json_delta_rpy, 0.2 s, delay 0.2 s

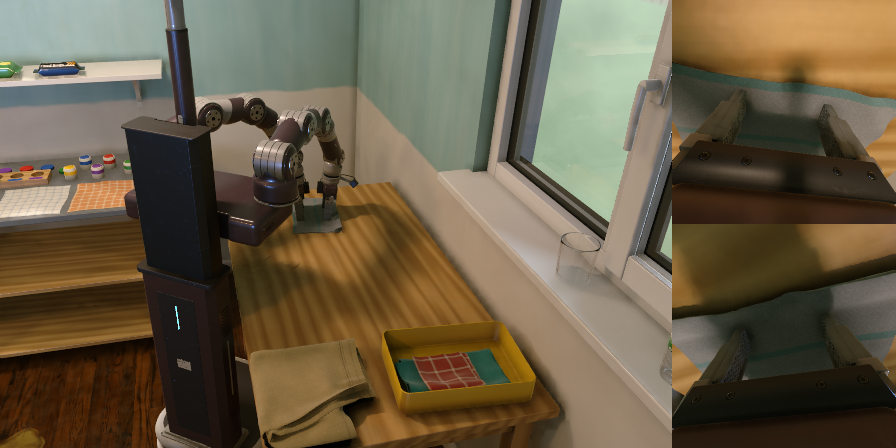R 551 -133 17, -5 10 -99, -90 -45 0, 86. L 510 -44 16, 5 -10 -99, 89 45 0, 86. Base. Camera -1283 -915 1074, 81 33 -49, 38 -92 1

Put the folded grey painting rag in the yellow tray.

{"right": {"position": {"x": -0.3, "y": 0.4, "z": -2.6}}}
